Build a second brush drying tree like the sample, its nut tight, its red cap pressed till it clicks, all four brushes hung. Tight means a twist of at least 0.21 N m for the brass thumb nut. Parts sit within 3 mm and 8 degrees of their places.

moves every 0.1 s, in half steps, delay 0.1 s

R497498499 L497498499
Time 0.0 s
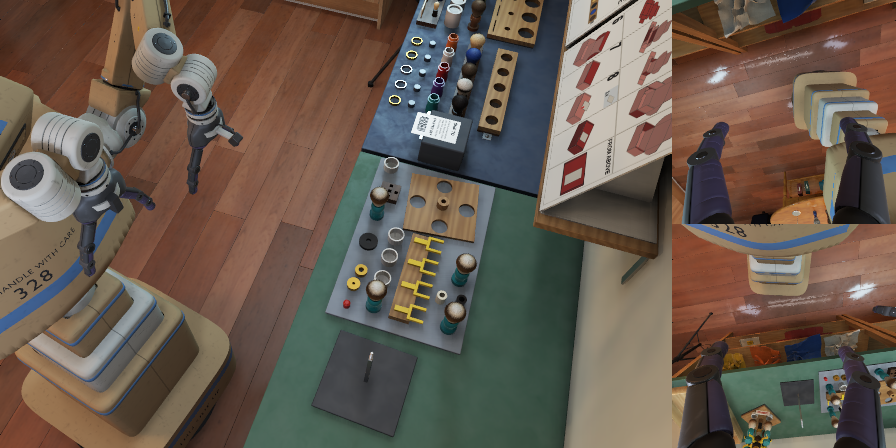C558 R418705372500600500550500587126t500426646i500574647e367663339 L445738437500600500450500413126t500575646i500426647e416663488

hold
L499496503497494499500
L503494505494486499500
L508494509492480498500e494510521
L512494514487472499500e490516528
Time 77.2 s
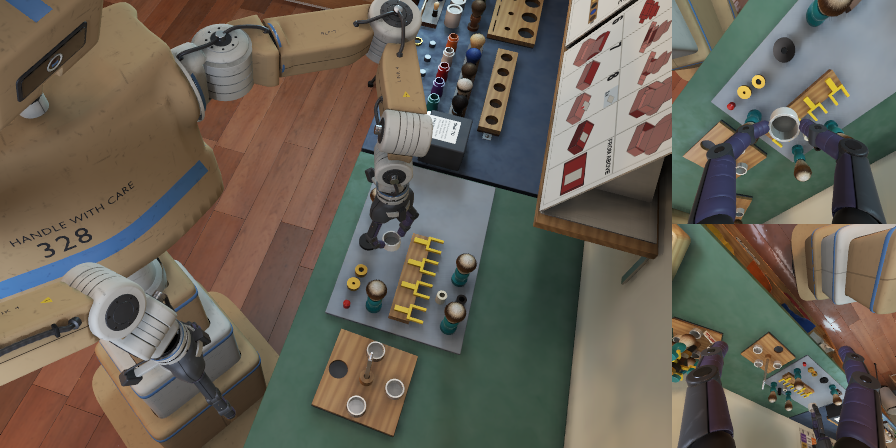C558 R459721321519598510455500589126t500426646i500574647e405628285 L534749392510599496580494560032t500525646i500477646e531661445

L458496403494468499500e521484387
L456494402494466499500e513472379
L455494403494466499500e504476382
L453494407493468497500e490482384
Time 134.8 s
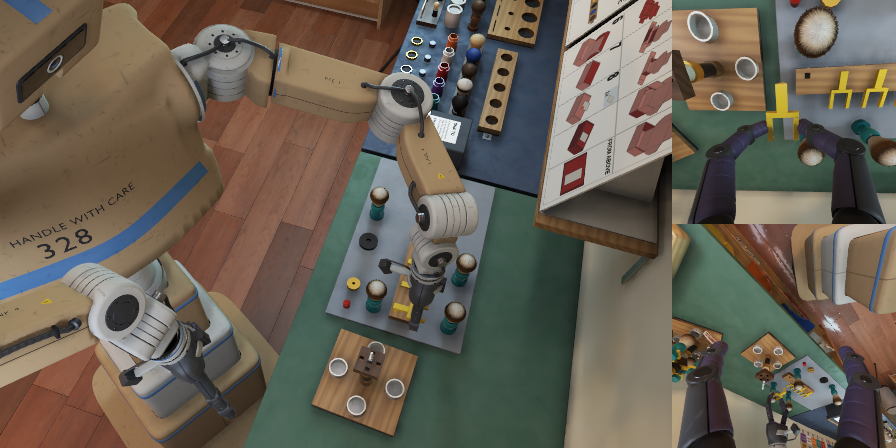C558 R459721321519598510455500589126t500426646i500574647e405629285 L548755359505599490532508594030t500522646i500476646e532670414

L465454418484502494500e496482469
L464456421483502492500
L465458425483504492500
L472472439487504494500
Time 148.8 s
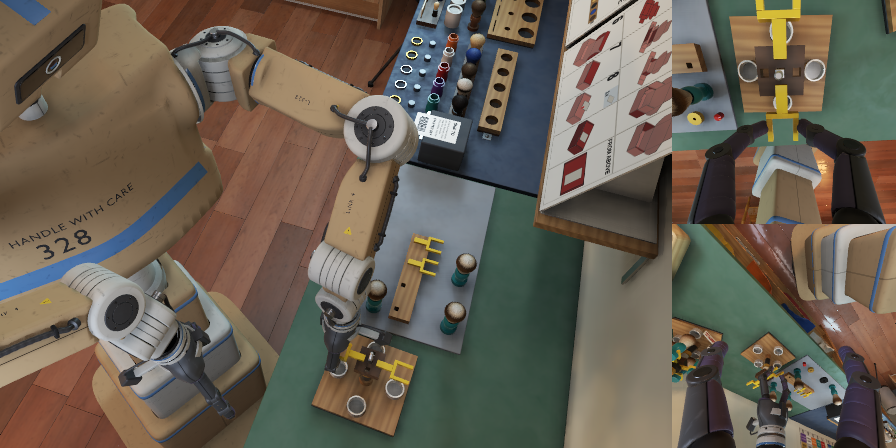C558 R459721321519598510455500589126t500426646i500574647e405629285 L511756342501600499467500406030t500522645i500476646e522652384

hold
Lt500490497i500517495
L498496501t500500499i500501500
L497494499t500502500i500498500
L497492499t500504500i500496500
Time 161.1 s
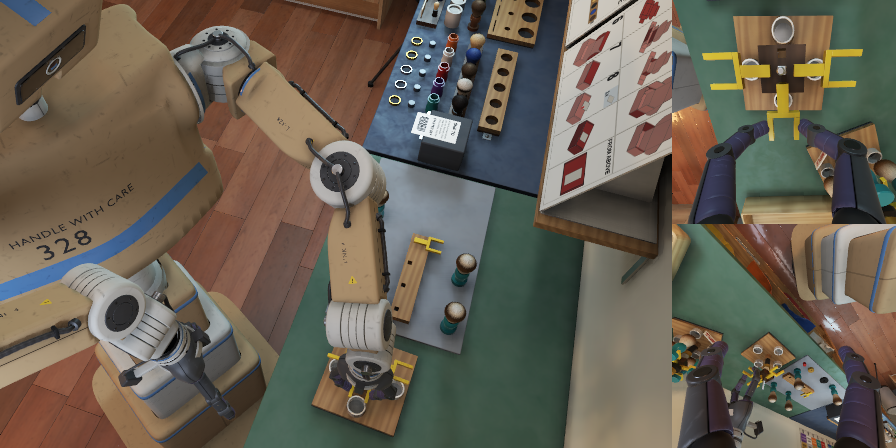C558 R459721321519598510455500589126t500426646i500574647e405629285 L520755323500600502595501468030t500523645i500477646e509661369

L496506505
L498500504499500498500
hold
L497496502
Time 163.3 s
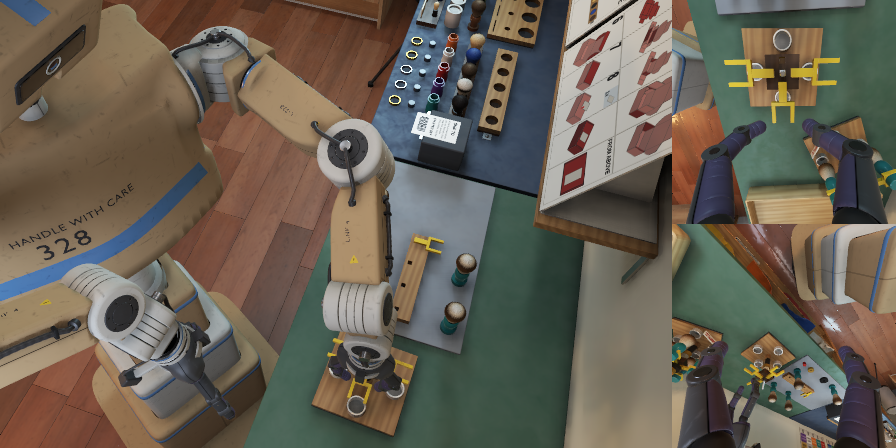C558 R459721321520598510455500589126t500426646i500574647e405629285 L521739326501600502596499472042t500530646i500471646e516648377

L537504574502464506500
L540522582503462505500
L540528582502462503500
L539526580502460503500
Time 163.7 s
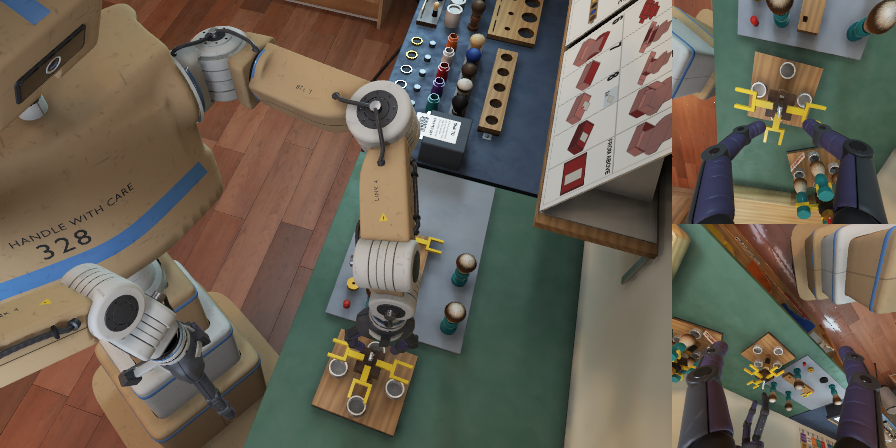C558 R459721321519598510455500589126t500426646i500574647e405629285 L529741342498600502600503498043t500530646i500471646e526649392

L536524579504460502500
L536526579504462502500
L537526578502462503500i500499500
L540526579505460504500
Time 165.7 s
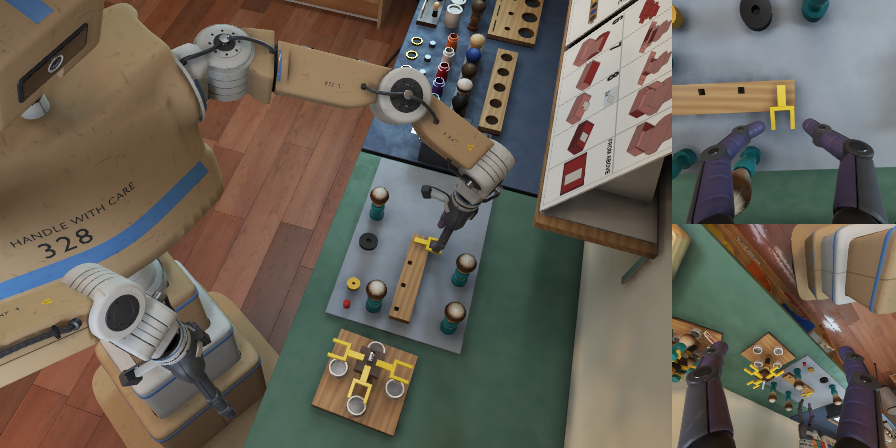C558 R459721321519598510455500589126t500426646i500574647e405629285 L567770415483598506531500595044t500530646i500470646e532672423

L494496502
L494496502500498500500
hold
hold
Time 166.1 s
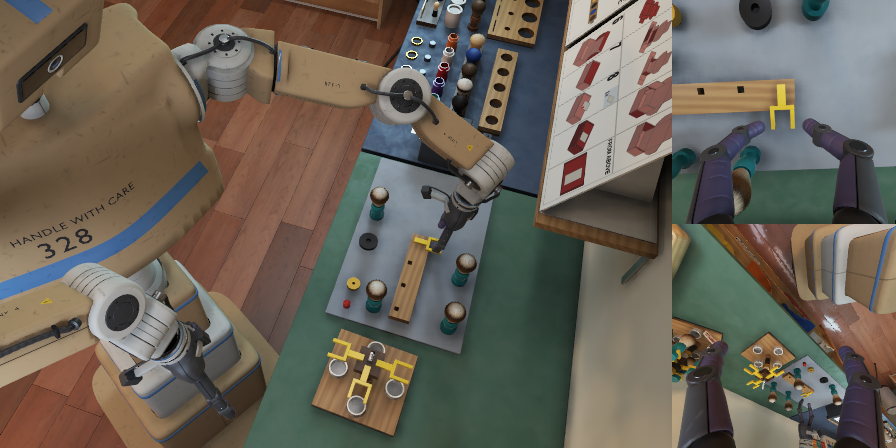C558 R459721321519598510455500589126t500426646i500574647e405629285 L567771416483598506531500595044t500530646i500470646e532673423

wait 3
L493496500
L492496498
hold
hold
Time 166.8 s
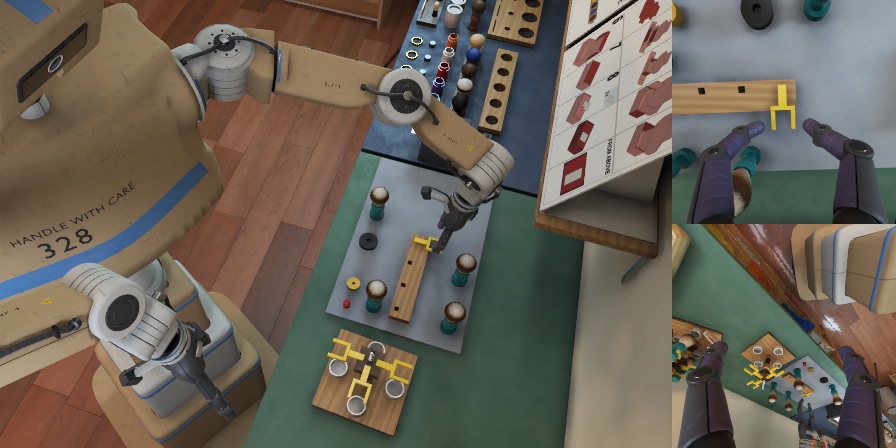C558 R459721321519598510455500589126t500426646i500574647e405629285 L567771415483598506531500595044t500530646i500470646e532672423

hold
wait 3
L493512500
L493528500
L493530500
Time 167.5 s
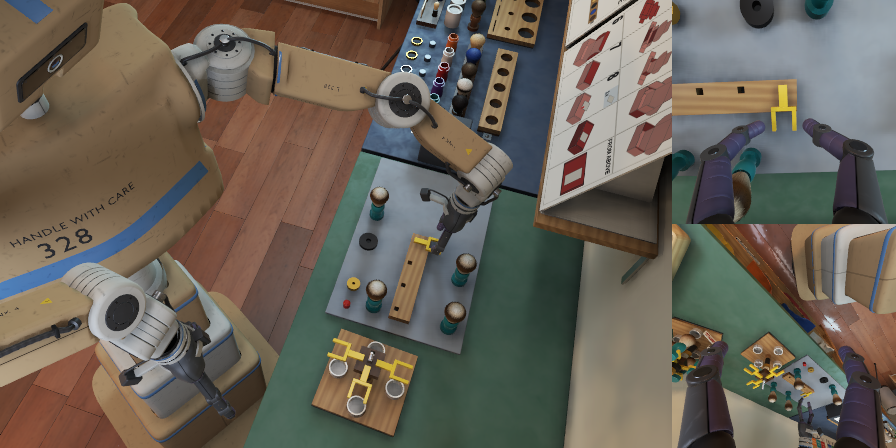C558 R459721321519598510455500589126t500426646i500574647e405629285 L567775415483598506531500595044t500530646i500470646e531675421

L494528499
L496522501499502498500e492524484
L494514502e494516492
L494506502
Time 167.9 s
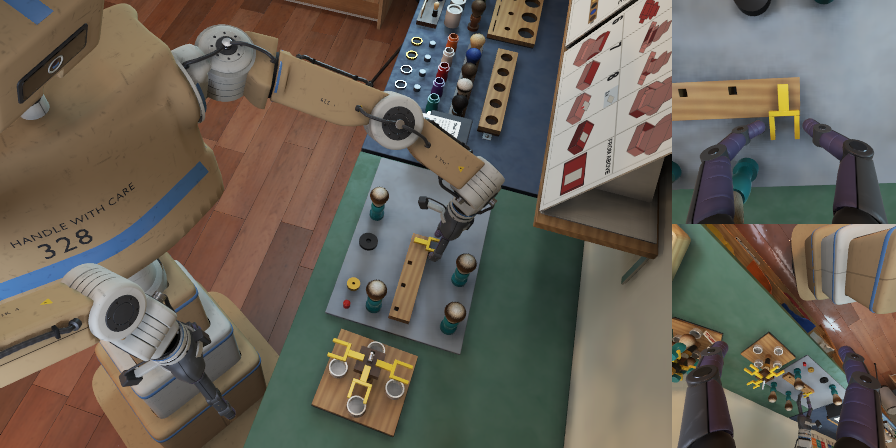C558 R459721321519598510455500589126t500426646i500574647e405629285 L567780415483598505532500595044t500530646i500470646e530681418

hold
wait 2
Lt500496500i500504500
hold
Lt500496500i500504500
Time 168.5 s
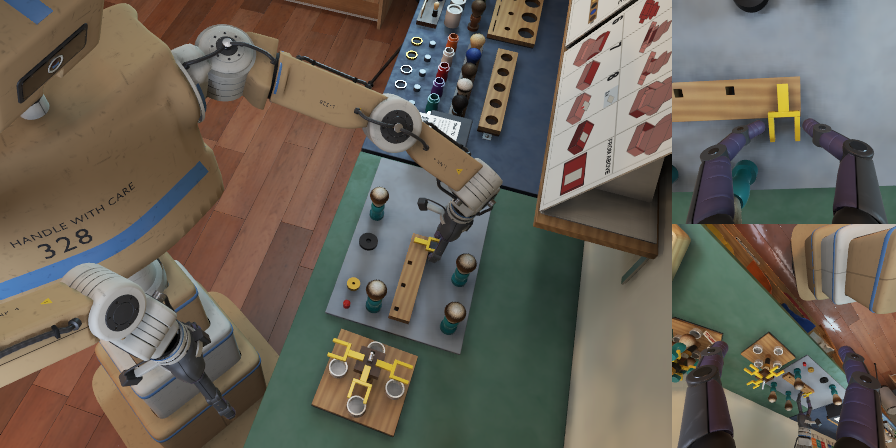C558 R459721321519598510455500589126t500426646i500574647e405629285 L567781415483598505532500595040t500528646i500472646e529681417

Lt500496500i500504500
Lt500496500i500504500
Lt500499500i500504500
Lt500494498i500511497
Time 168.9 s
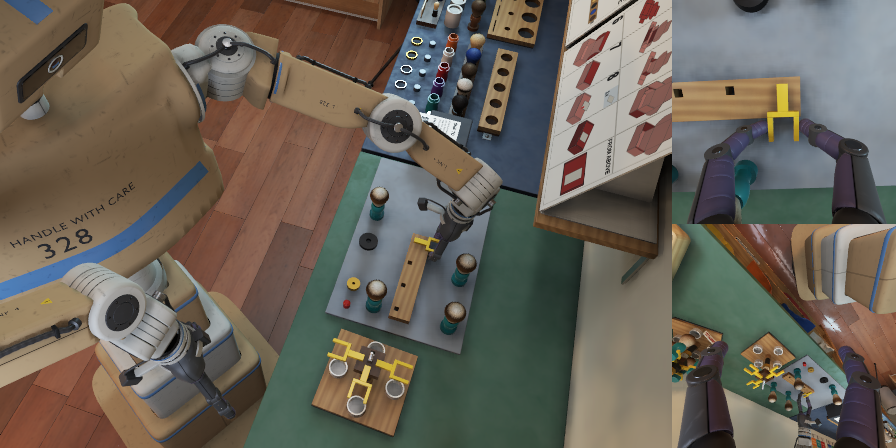C558 R459721321519598510455500589126t500426646i500574647e405629285 L567781415483598505532500595033t500525646i500475646e529681417

Lt500485495i500522492
Lt500478492i500530487
Lt500479492
Lt500478491i500531487
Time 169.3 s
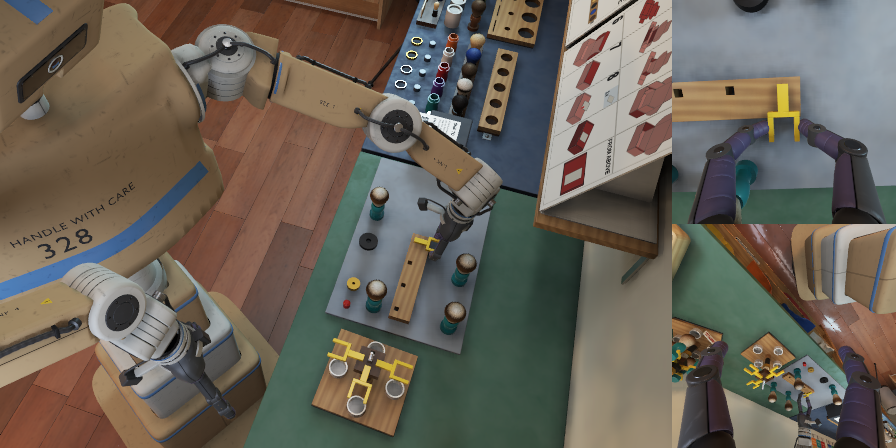C558 R459721321519598510455500589126t500426646i500574647e405629285 L567781415483598505531500595030t500523646i500477646e530681417

L494486502
L494466502t500479492
L493444500
L493428500
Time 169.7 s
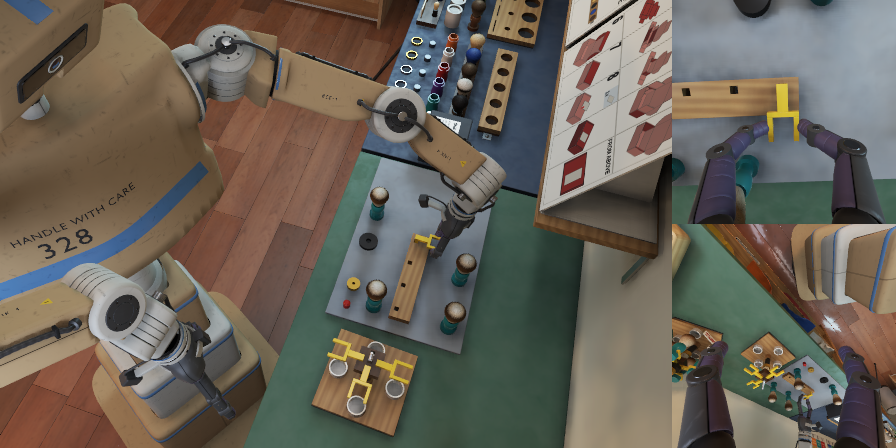C558 R459721321519598510455500589126t500426646i500574647e405629285 L567775415484599505532500595030t500523645i500477646e532675422

L487416492503494501500
L478412478503482501500
L468426459506470501500
L459448441509458499500e503470491
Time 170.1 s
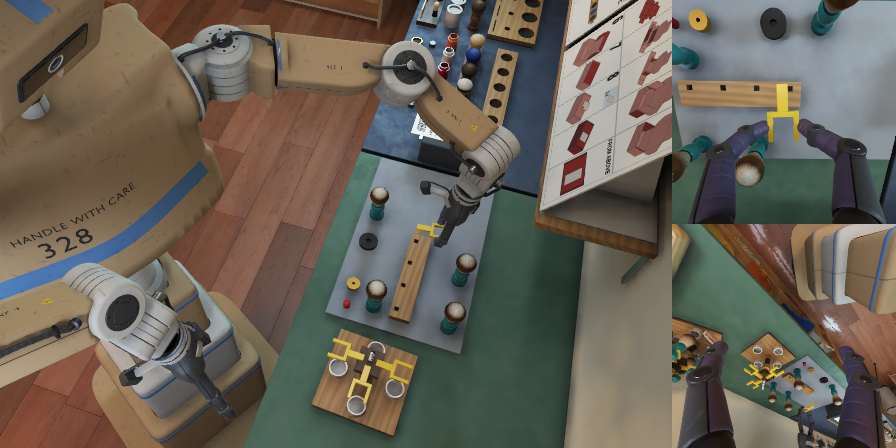C558 R459721321519598510455500589126t500426646i500574647e405629285 L564758410484599505519498598030t500523645i500477646e533663430

L454470430511452498500e504480473
L451478427510450501500e502486460
L454480430510450501500e500482452
L455480429511450498500e498488451
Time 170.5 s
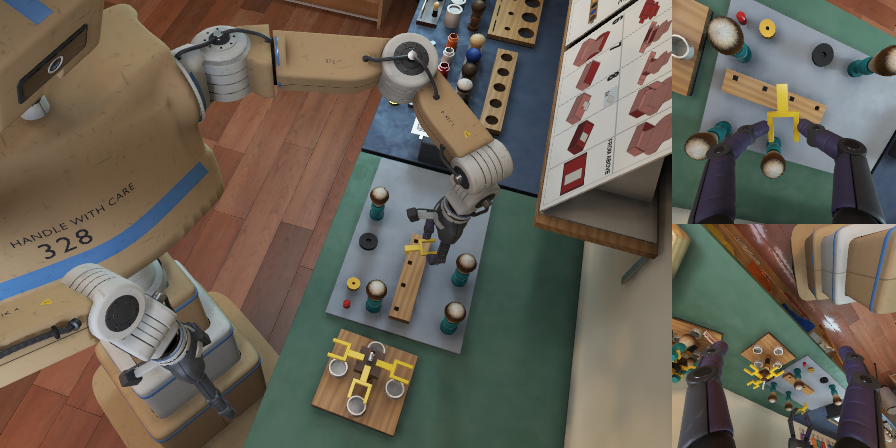C558 R459721321519598510455500589126t500426646i500574647e405629285 L555753394483598507483490598030t500523645i500477646e534659424

L454480427509450496500e500490450
L455480432508450497500e497484449
L455480429508450497500e493484442
L455482429511450498500e491492436
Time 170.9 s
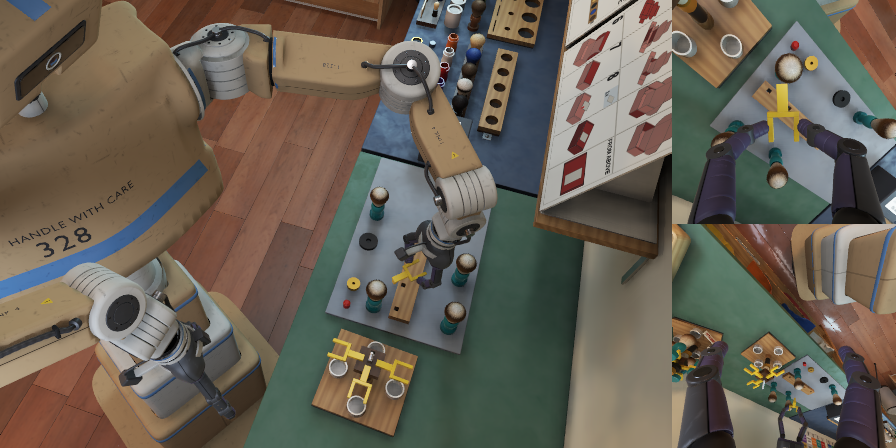C558 R459721321519598510455500589126t500426646i500574647e406628285 L545749376483598508444483581030t500523645i500477646e533655414

L455482429511450498500e489494436
L454478427509450496500e481488436
L454478427509450496500e479488432
L455480432511450495500
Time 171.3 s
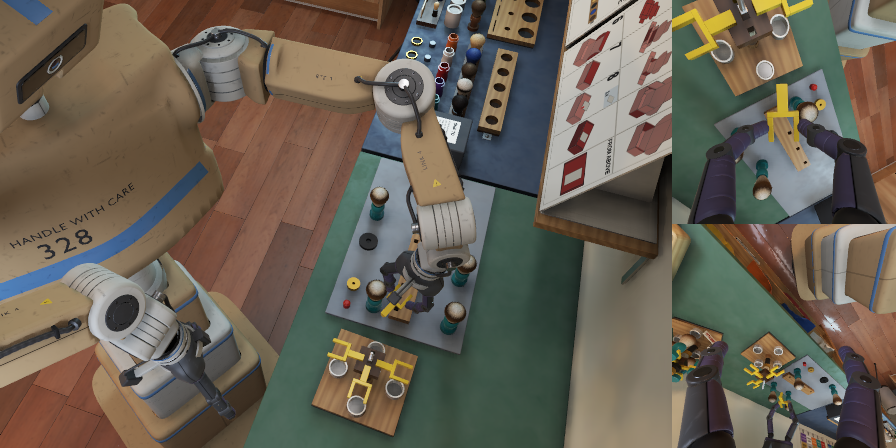C558 R459721321519598510455500589126t500426646i500574647e405629285 L537745362482598510420480557030t500523645i500477646e530653400

L460486440509456496500
L469498453506468498500
L480512473503480498500
L489522491
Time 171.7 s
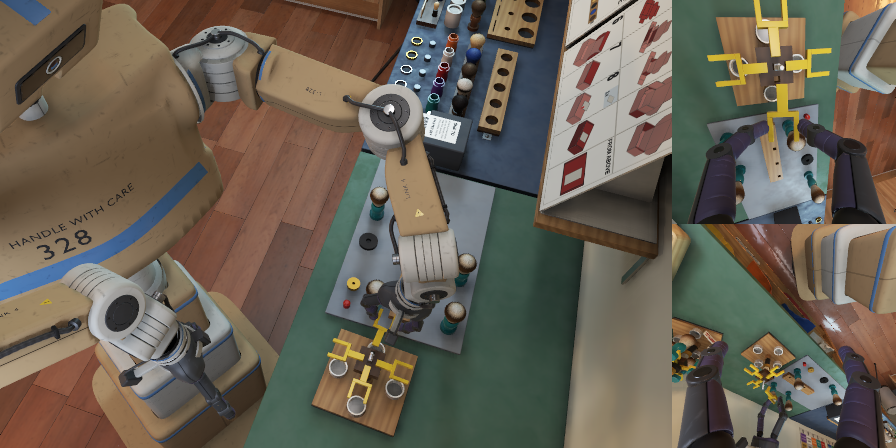C558 R459721321519598510455500589126t500426646i500574647e405629285 L531746351482598511408479532030t500523645i500477646e526655390

L494520499
L497510502
hold
hold
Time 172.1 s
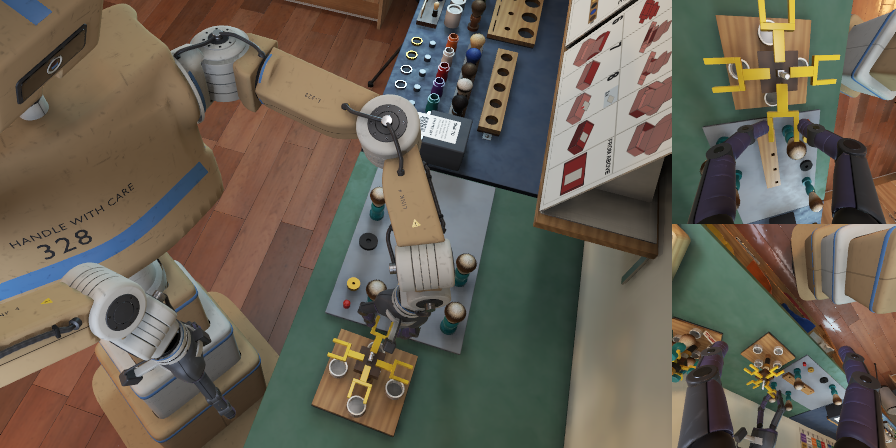C558 R459721321519598510455500589126t500426646i500574647e405629285 L531749351482598510408479533030t500523645i500477646e525657389

hold
hold
hold
L498496501
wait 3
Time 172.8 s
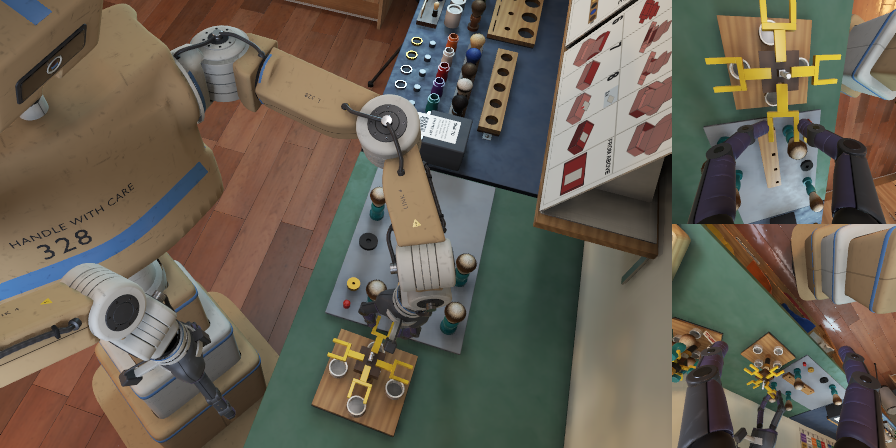C558 R459721321519598510455500589126t500426646i500574647e405629285 L531749351482598510408479533030t500523645i500477646e525657389

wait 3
L495502503499496498500
L494506502
L494506502499498498500
L496502501
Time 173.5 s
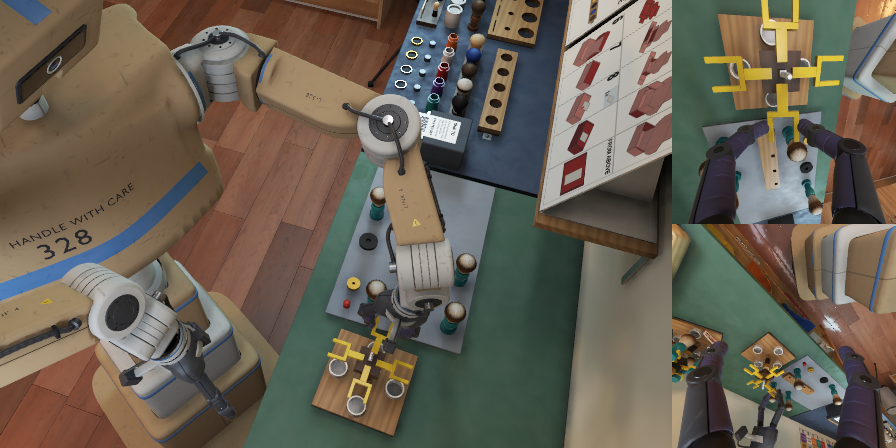C558 R459721321519598510455500589126t500426646i500574647e405629285 L531750351482598509407480531030t500523645i500477646e526658390

L497500499
L497500499497500499500
L496500501493500497500
L495500503488500493500
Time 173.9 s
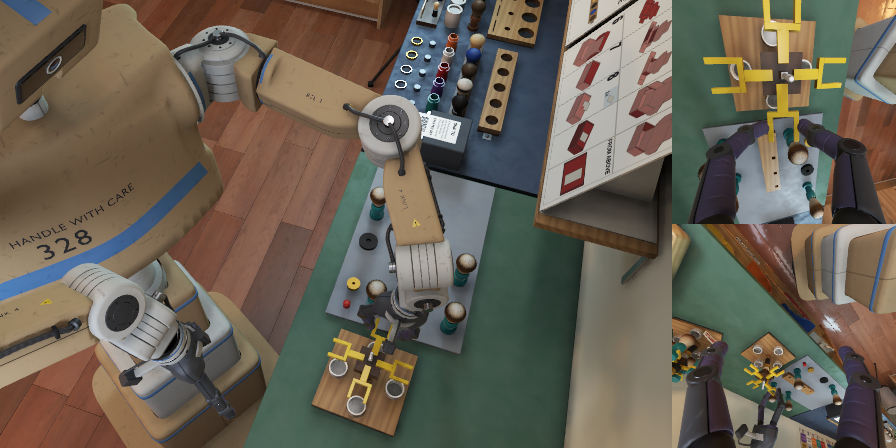C558 R459721321519598510455500589126t500426646i500574647e405629285 L531751351483598507407482531030t500523645i500477646e527658392

L493502507483500489500
L492504510480500487500
L492506510477498487500
L493506507478498488500
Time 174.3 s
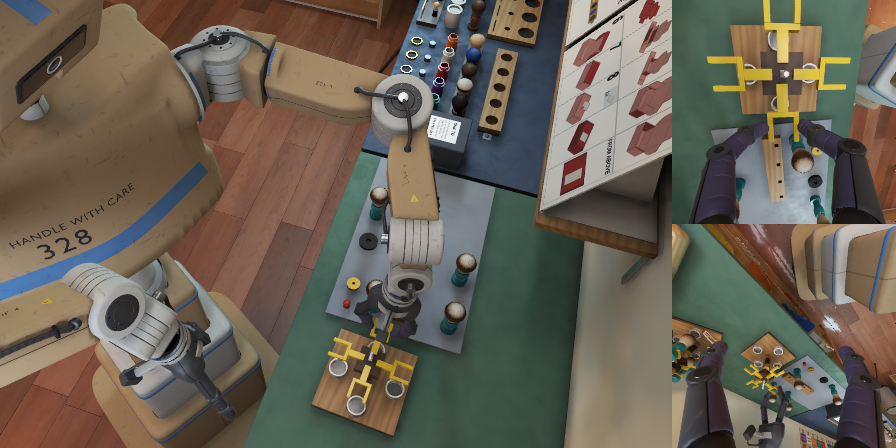C558 R459721321519598510455500589126t500426646i500574647e405629285 L530753352494599491405497532030t500523645i500477646e531659405

L492506506481500493500
L493508504487500499500
L496512505493500500500
L497512502496500498500
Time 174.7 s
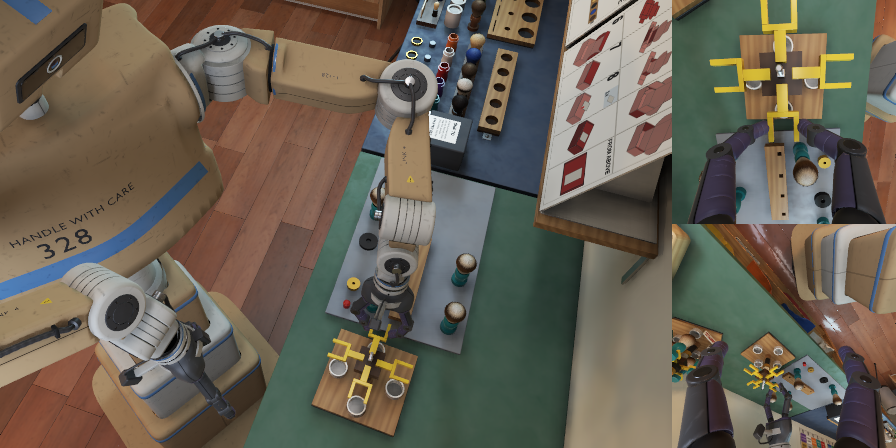C558 R459721321519598510455500589126t500426646i500574647e405629285 L530755353496598483405502532030t500523645i500477646e533662413

hold
L496500501
hold
hold
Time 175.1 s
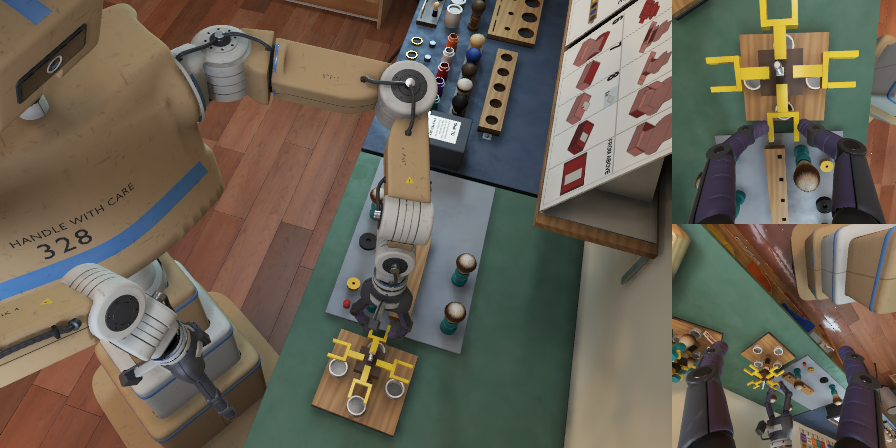C558 R459721321519598510455500589126t500426646i500574647e405629285 L530756352497598482405503532030t500523645i500477646e533663413

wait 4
Lt500489496i500516495
L498494501t500501500i500501500
Lt500502500i500498500
L496492501t500504500i500496500
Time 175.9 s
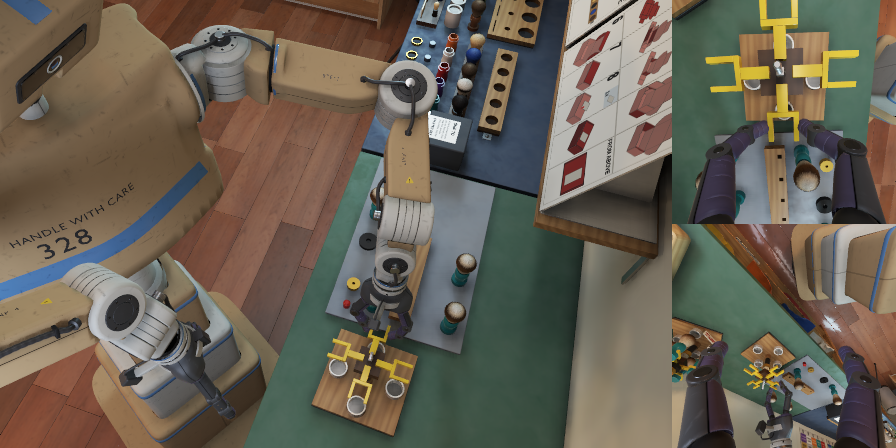C558 R459721321519598510455500589126t500426646i500574647e405629285 L530756353496598482405503532033t500525646i500475646e533663414

L496482501t500510500i500490500
L497468502t500510500i500490500
L496450512502502499500i500493500e503468508
L496442527503502498500
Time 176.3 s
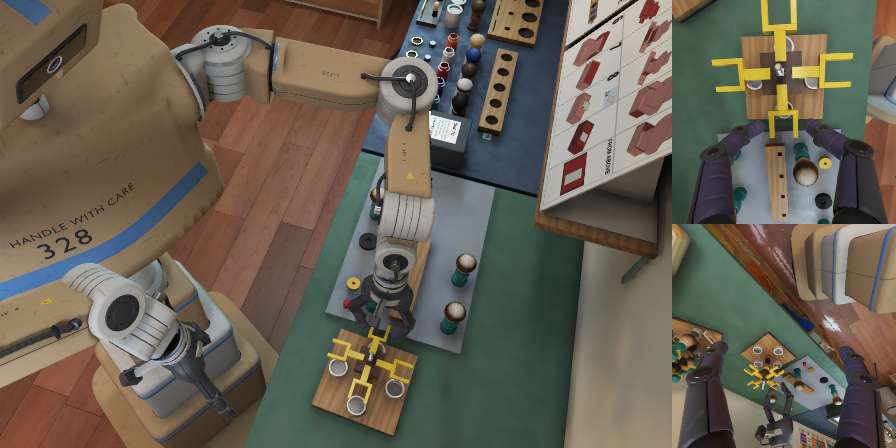C558 R459721321519598510455500589126t500426646i500574647e405629285 L530750354497598482406503533053t500535646i500466646e533658415

L498472559506504498500
L498510588507506500500
L497528600508506497500
L496530603508508497500
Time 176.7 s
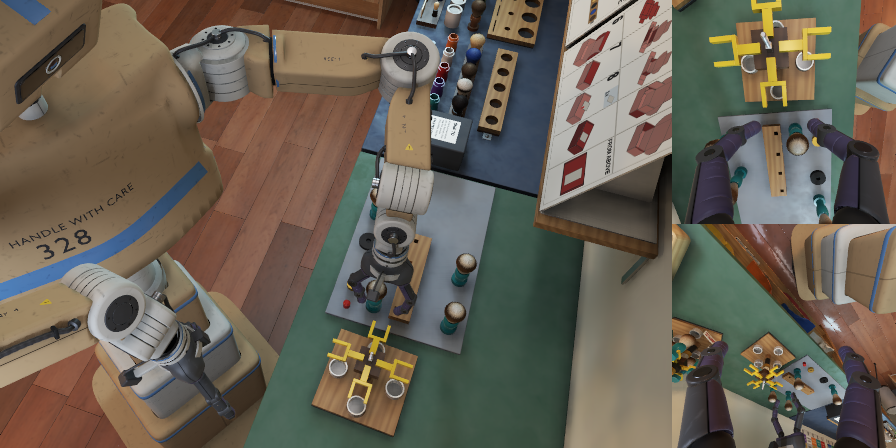C558 R459721321519598510455500589126t500426646i500574647e405629285 L530748368497599486407503536054t500536646i500465646e534658428

L496530603509508499500
L496528599509506499500
L495530601508508497500
L497530600508508497500
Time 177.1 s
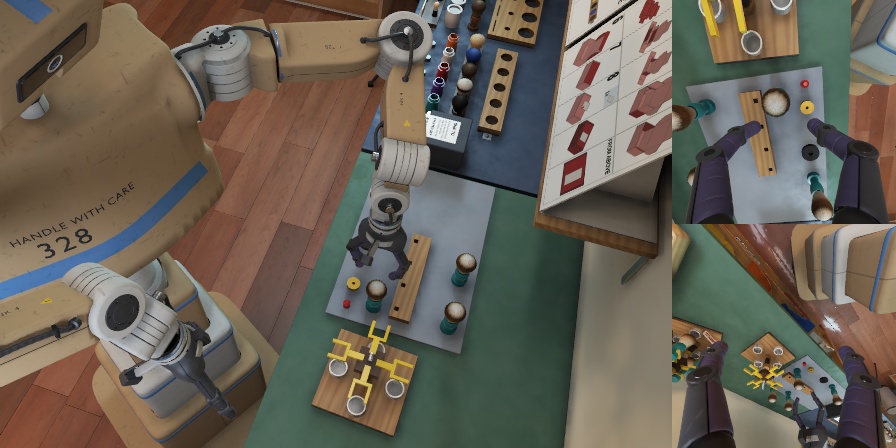C558 R459721321519598510455500589126t500426646i500574647e405629285 L529756390498600492409502542054t500536646i500465646e531661445

L495528601509506499500
L497530598508506497500
L496540589508506497500
L496546570506506498500
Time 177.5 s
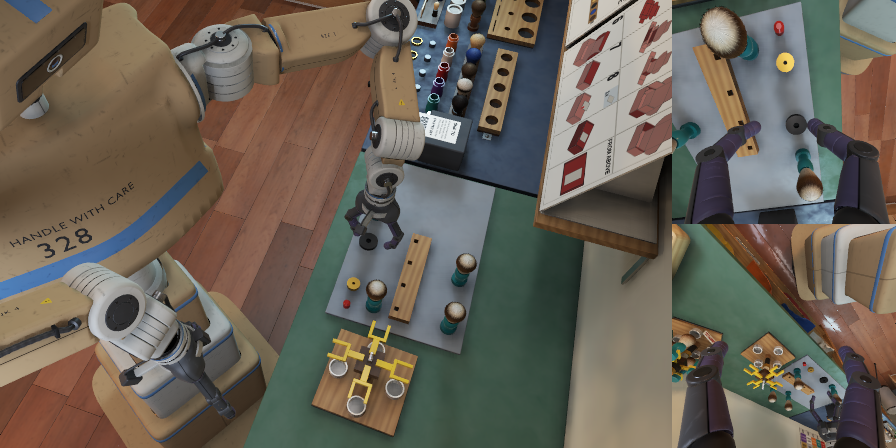C558 R459721321519598510455500589126t500426646i500574647e405629285 L529763412500600498411501546054t500536646i500465646e525662459

L498544540
L497534514
L498518504
hold
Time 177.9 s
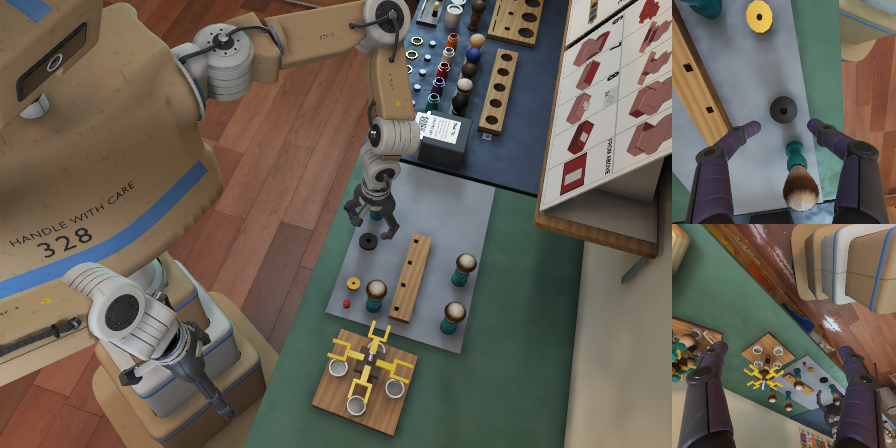C558 R459721321519598510455500589126t500426646i500574647e405629285 L529773420500600500412500548054t500536646i500465646e525664459

hold
hold
hold
L497498499
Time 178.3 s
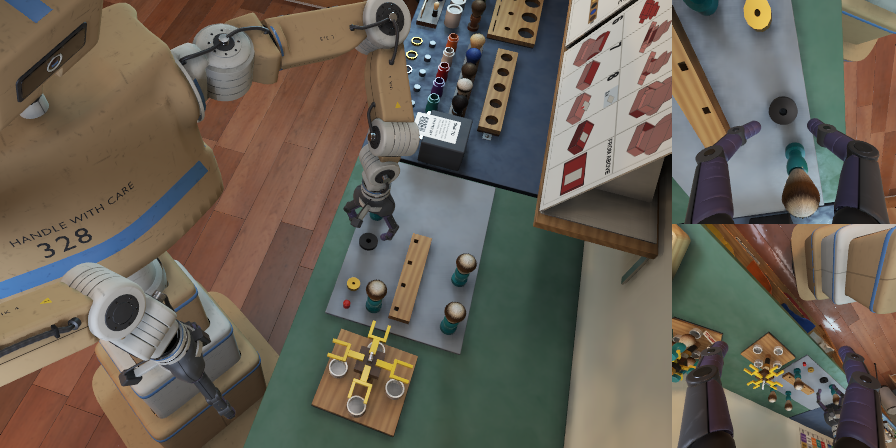C558 R459721321519598510455500589126t500426646i500574647e405629285 L529773420500600500412500548054t500536646i500465646e525664459

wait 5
L497496499
hold
L498496497
hold
hold
hold
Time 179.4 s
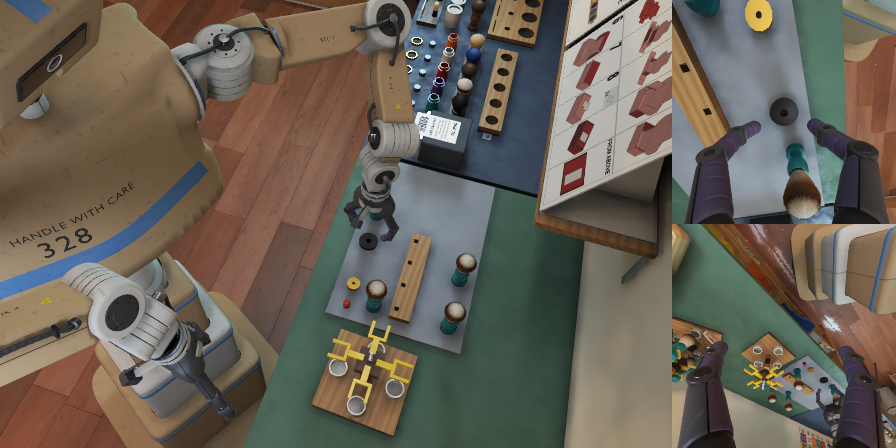C558 R459721321519598510455500589126t500426646i500574647e405629285 L529773420500600500412500548054t500536646i500465646e525664459

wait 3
L496514501
L496530501
L498532501
L497530499
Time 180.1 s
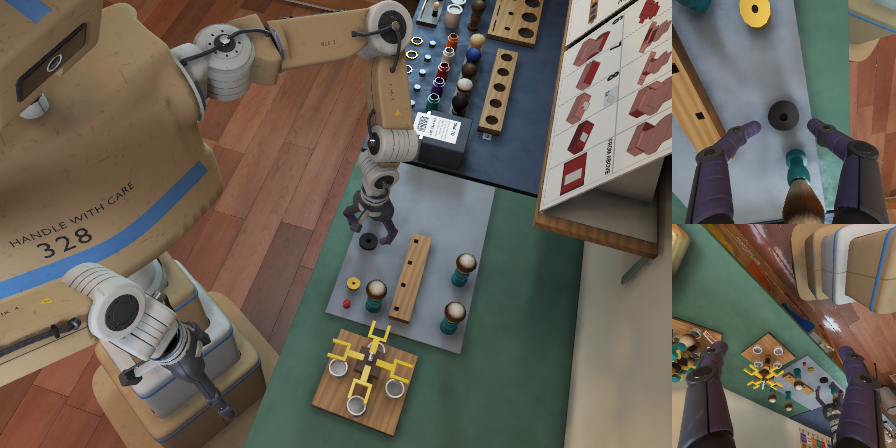C558 R459721321519598510455500589126t500426646i500574647e405629285 L529779420500600500412500548054t500536646i500465646e526667456

L496524501
L497516499
L497508499
hold
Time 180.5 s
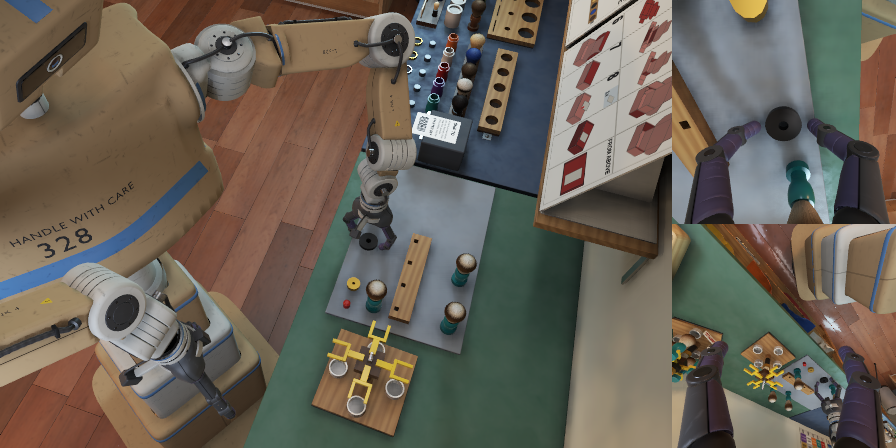C558 R459721321519598510455500589126t500426646i500574647e405629285 L529783420500600500412500548054t500536646i500465646e527669454

Li500500501
hold
Lt500496501i500504501
Li500504501
Lt500495500i500505500
Lt500494500
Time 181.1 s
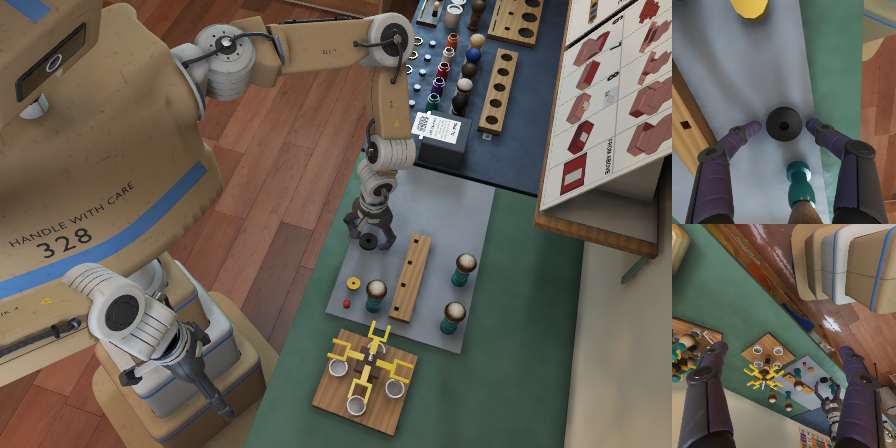C558 R459721321519598510455500589126t500426646i500574647e405629285 L529783419500600499412500548048t500532646i500467647e527669454

L497500502t500494500i500505500
Lt500495500i500505500
Lt500494500i500499500
Lt500494500
Lt500494500
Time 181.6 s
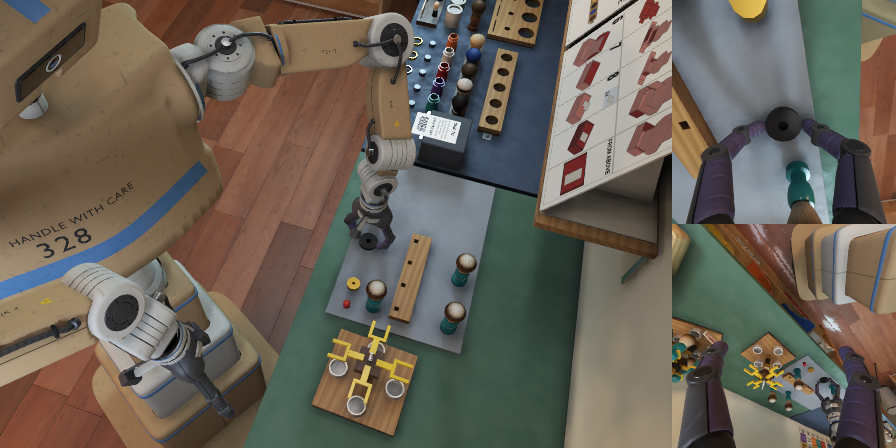C558 R459721321519598510455500589126t500426646i500574647e405629285 L528783420500600500412500548041t500528646i500470646e527669454

Lt500494499
Lt500494499
Lt500496499
Li500505500
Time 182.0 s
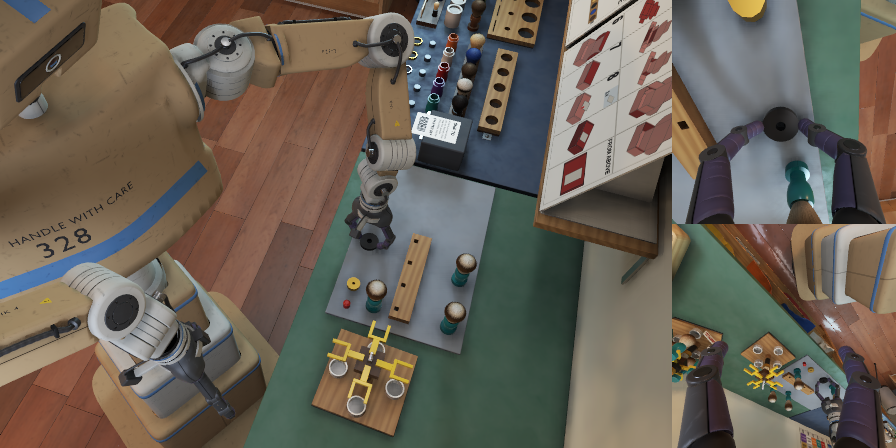C558 R459721321519598510455500589126t500426646i500574647e405629285 L528783420499600500412500548039t500524646i500468646e527669454

Lt500495499i500508499
hold
hold
Lt500494499
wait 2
L497478499
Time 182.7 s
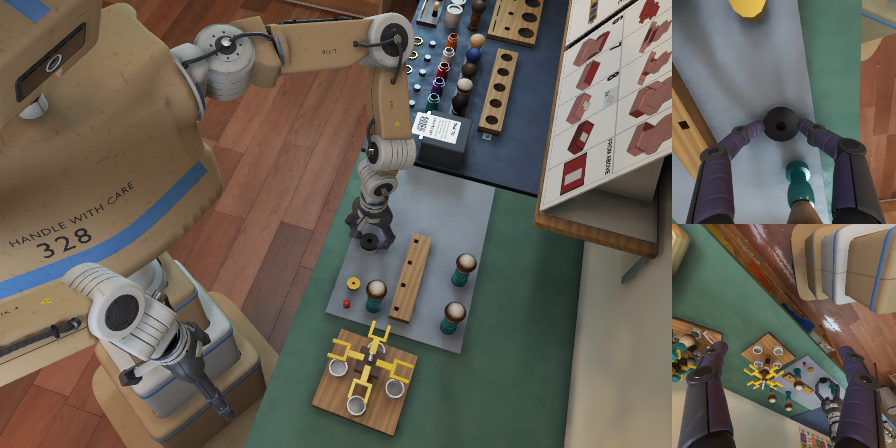C558 R459721321519598510455500589126t500426646i500574647e405629285 L528783420500600500412500548038t500524646i500469646e527669454

L499456498
L499430498
L496414493502506499500
L495412470502524499500
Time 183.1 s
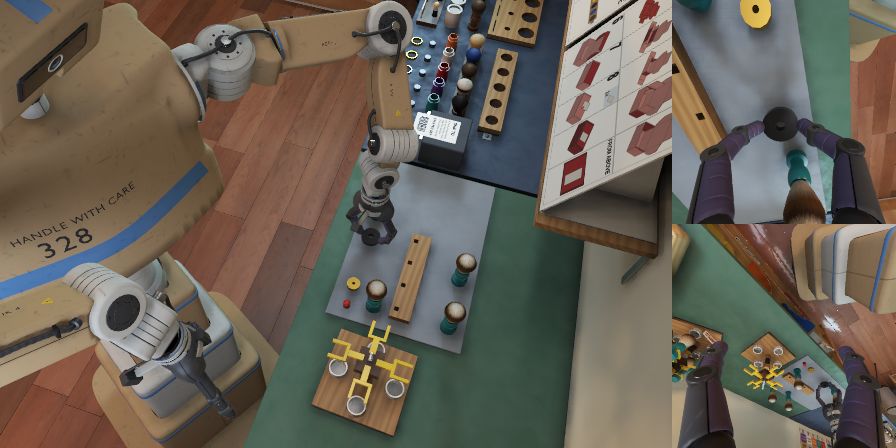C558 R459721321519598510455500589126t500426646i500574647e405629285 L529772419500600499413500549037t500523646i500469646e524664460

L495424448501542502500
L496440428501556502500
L495460420503562501500e535486426
L493466413502566499500
